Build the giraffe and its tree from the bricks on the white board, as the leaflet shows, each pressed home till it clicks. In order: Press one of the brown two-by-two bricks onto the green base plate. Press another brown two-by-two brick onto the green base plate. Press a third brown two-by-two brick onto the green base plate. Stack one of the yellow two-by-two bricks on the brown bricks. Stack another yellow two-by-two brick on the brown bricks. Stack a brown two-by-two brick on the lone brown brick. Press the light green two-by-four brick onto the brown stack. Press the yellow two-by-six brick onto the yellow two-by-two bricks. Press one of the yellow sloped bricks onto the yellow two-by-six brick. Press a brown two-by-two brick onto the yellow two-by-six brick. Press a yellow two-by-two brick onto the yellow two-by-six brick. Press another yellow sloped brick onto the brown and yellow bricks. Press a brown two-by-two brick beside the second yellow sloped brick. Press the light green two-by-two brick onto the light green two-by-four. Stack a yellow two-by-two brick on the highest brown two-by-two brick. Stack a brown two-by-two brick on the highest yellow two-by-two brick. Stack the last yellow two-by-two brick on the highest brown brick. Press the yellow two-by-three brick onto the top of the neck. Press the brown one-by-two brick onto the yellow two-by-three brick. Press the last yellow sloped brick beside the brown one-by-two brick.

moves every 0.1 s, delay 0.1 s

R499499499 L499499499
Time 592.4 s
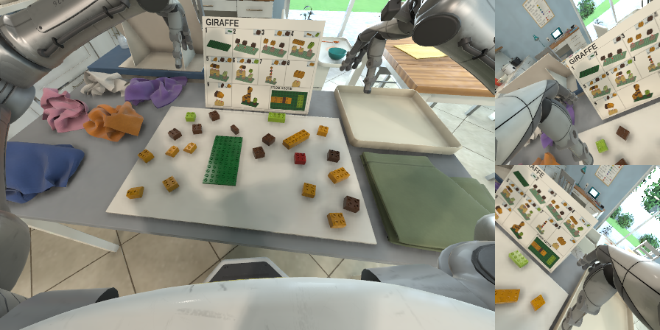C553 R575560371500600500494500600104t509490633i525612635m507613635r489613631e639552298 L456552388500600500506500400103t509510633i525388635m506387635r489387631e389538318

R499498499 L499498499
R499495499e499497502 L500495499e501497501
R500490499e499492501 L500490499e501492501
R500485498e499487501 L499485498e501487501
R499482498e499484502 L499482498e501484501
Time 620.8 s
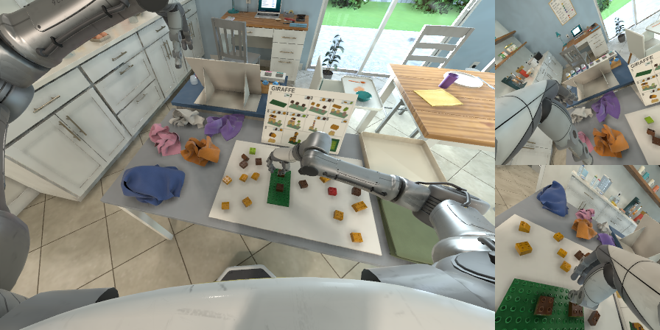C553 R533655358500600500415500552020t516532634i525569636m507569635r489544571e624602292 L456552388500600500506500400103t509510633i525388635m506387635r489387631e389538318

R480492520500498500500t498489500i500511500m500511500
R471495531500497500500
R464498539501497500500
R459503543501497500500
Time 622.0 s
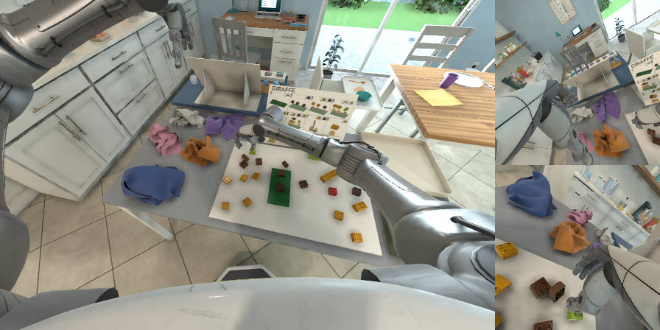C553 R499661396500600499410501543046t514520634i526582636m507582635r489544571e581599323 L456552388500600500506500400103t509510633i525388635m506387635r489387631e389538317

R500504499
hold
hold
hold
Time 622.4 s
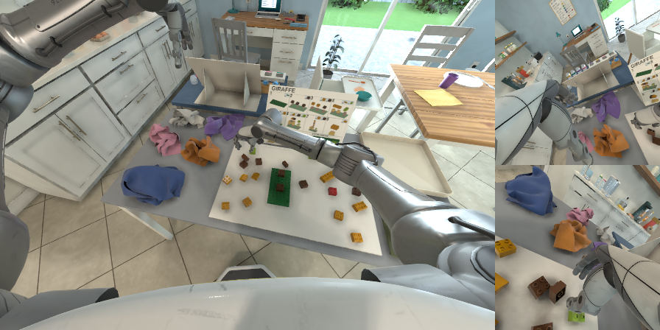C553 R498663397500600500410500543046t514520634i526582636m507582635r489544571e579600323 L456552388500600500506500400103t509510633i525388635m506387635r489387631e389538317

hold
R501499499
R502499499
hold
R501499498
hold
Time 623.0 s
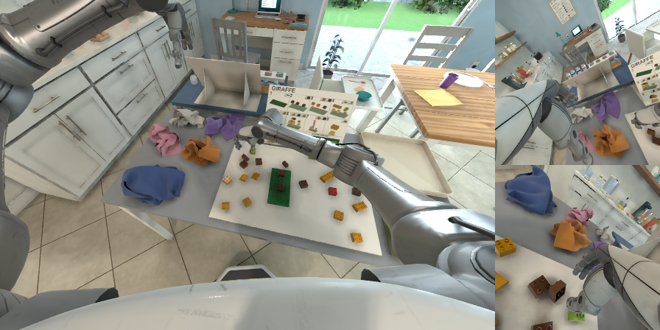C553 R498663397500600500410500543046t514520634i526582636m507582635r489544571e579600322 L456552388500600500506500400103t509510633i525388635m506387635r489387631e389538317

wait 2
Rt499497501i499505501m500496498
Rt498488502i497515502m499479487
Rt496479501i495524501m499470469
Rt496477499i493521499m500471453
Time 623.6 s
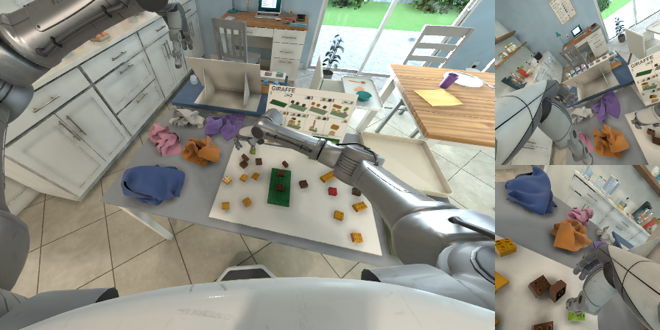C553 R498663397500600500410500543049t513516635i524588637m506575631r489544571e580600322 L456552388500600500506500400103t509510633i525388635m506387635r489387631e389538317

Rt497481497i493515496m501487462
Rm501495481
Rm501499493
Ri500502500m500499496
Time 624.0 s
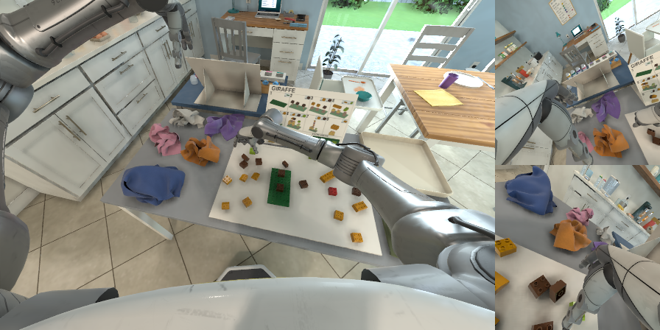C553 R498663397500600500410500543072t509491633i516610635m506548584r489544571e580600322 L456552388500600500506500400103t509510633i525388635m506387635r489387631e389538317

hold
R501499499501500500500t500504501i500491502
R500499498503501498500t501507501i500487502
R500499496505503496500t502510501i500486501
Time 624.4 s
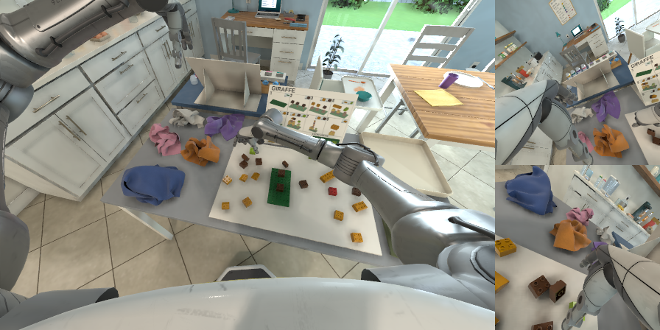C553 R499663397500600501410500543072t509490633i516611635m506547581r489544571e580600322 L456552388500600500506500400103t509510633i525388635m506387635r489387631e389538317

R499499495506505495500t502511500i500489500
R500499494508505494500t502510500i500491500
R499499493510506493500t502509500i500490500
R499499493511507492500t502509500i500490500
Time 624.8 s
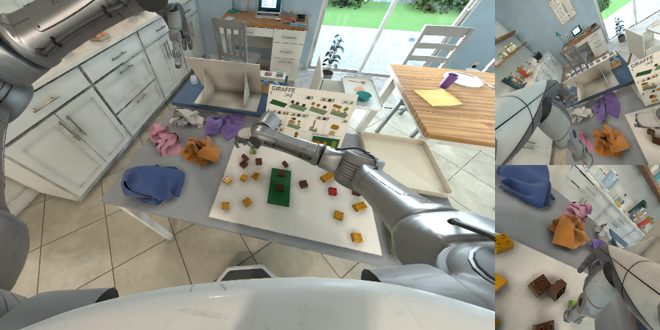C553 R499663396508599509413502549051t511503634i516594636m506547581r489544571e581603320 L456552388500600500506500400103t509510633i525388635m506387635r489387631e389538317

R498500493512508491500t502510500i500490500
R498500493513508490500t502510500i500496500
R497500492513508490500t501504500
R498500492513508490500t500505500i501491499m500500499r500500499
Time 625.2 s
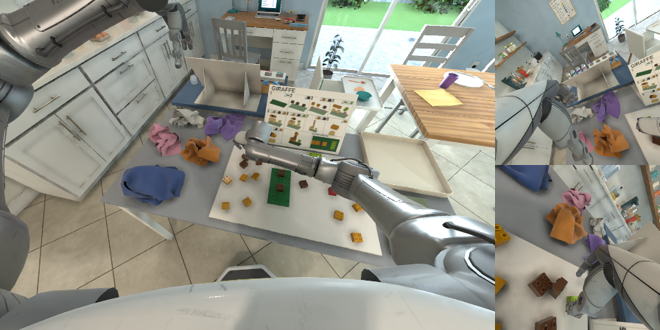C553 R499663394522595524419504559034t513515634i516583636m506547581r489544571e579609316 L456552388500600500506500400103t509510633i525388635m506387635r489387631e389538317

R498500493513508489500t500497500i500497500m500501500r500499500
R499500493513508490500t500501500
R499501494512508491500t500503500i499503500r500500501
R498501494511507491500t500509499i500493498m500500499r500500499
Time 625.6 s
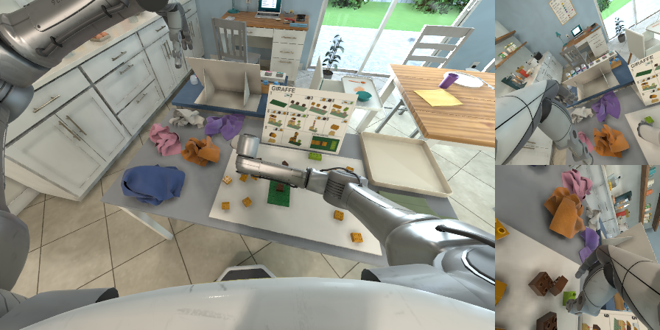C553 R499663392539585537427503569031t513516634i517579636m506547580r489543571e573615312 L456552388500600500506500400103t509510633i525388635m506387635r489387631e389538317

R499500495509506492500t500501500i500500499m500499500r500501500
R499500495508505494500t500501500i500501500
R499500496506504495500m500500501e490500501
R500502497504502496500
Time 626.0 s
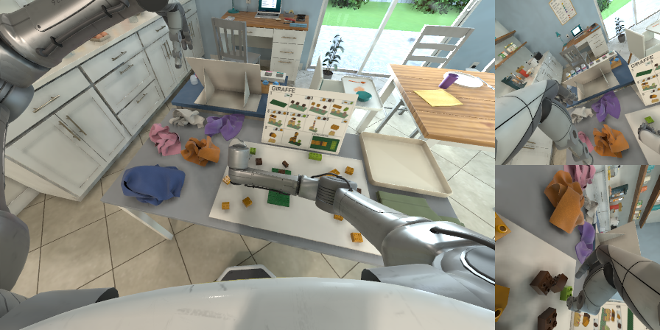C553 R498663391551574544435500576026t514520634i517579635m507547580r489544571e567618309 L456552388500600500506500400103t509510633i525388635m506387635r489387631e390538317

R501507499502501498500i500501500
R501512499
R501517499
R501518499
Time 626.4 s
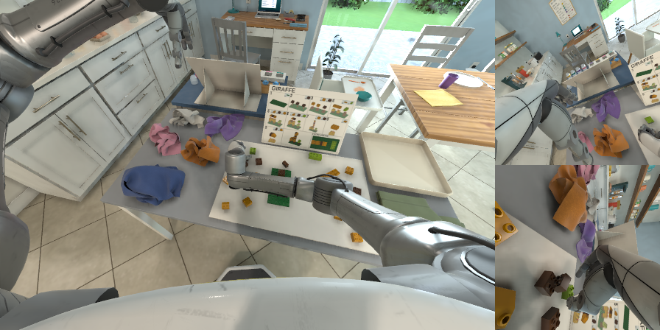C553 R498666390554571545436500577027t514521634i517581635m507547581r489544571e565619309 L456552388500600500506500400103t509510633i525388635m506387635r489387631e389538317

R500515499
R501510499
R501504499
hold
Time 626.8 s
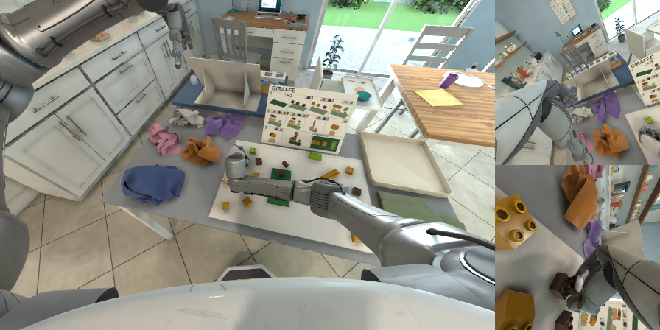C553 R498672390555571545436500577027t514521634i517581635m507547581r489544571e563621307 L456552388500600500506500400103t509510633i525388635m506387635r489387631e390538317

hold
Rt500501500
Rt501505500i500496500
Rt501508500i499492500
Rt501506500i500490500
Ri500496500
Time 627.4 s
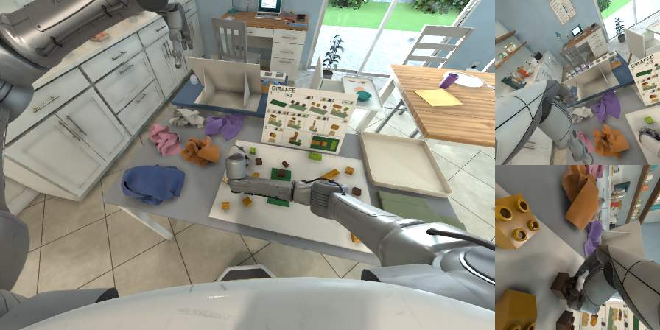C553 R498673390554571545436500577021t514525634i516578635m507547581r489544571e563621307 L456552388500600500506500400103t509510633i525388635m506387635r489387631e389538317

Rt500503500i500495500
Rt501509498i501491498m500500499r500500499
Rt502521494i503479494m500500496r500500497
Rt503531489i505470488
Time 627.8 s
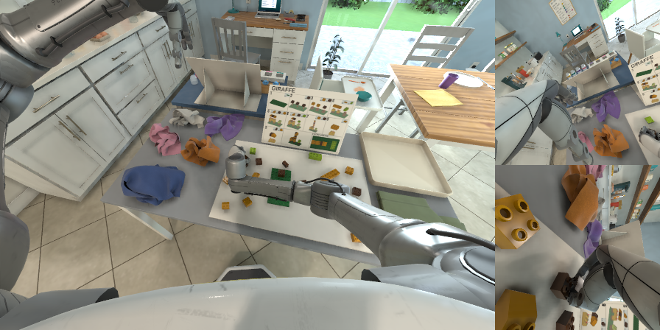C553 R498673390554571545436500577016t515528634i516573636m507547581r489544571e563621307 L456552388500600500506500400103t509510633i525388635m506387635r489387631e389538317

Rt502528490i504472489m500500496r500500497
Rt503528490i504471489m500500497r500500497
Rt503527491i504472490m500500497r500500497
R501498499t502525492i504474491m500500497r500500497
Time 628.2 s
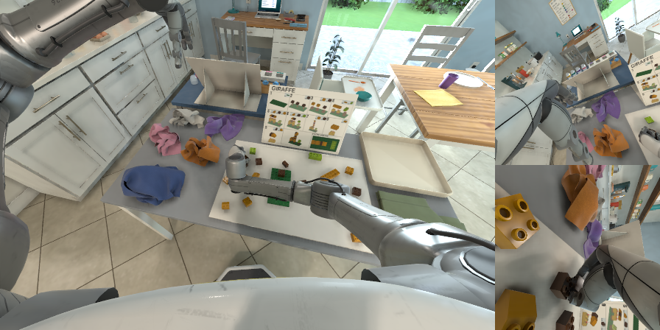C553 R498673390554571545436500577013t515530634i516571635m507547575r489544567e563621307 L456552388500600500506500400103t509510633i525388635m506387635r489387631e389538317

R501492499t502523492i501476491m500500497r500500497
R501484499t502522493i501477492m500500497r500501497
R500478499t502519494i504480493m500500497r500501497
R501478499t502518495i503482494m500500497
